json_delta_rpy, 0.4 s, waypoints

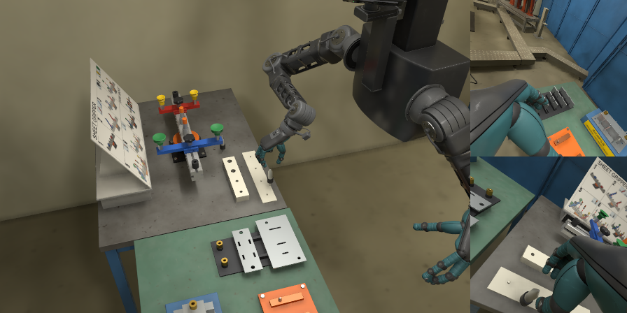R 374 -138 127, 0 0 -100, 97 -23 0, 38, tips 15 21 124, 24 73 125, 6 74 125, -10 40 66. L 327 543 403, 63 -45 -62, -40 -89 24, 96, tips 15 12 123, 21 -106 124, 4 -106 125, -13 -107 122. Base. Camera 908 959 1202, -26 -71 -65, -93 36 -3

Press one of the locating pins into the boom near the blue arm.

{"right": {"position": {"x": 0.0, "y": 0.6, "z": -6.9}, "rotation": {"roll": -0.1, "pitch": 0.0, "yaw": 0.0}, "thumb": {"thumb_x": 0.1, "thumb_y": -0.2, "thumb_z": 0.0}, "index": {"index_x": 0.0, "index_y": -0.6, "index_z": 0.0}, "ring": {"ring_x": 0.0, "ring_y": 0.5, "ring_z": -0.1}}, "left": {"position": {"x": 0.2, "y": -0.2, "z": -0.1}}, "base": {"forward": 0.0, "left": -0.1, "turn_left": 0.0}}
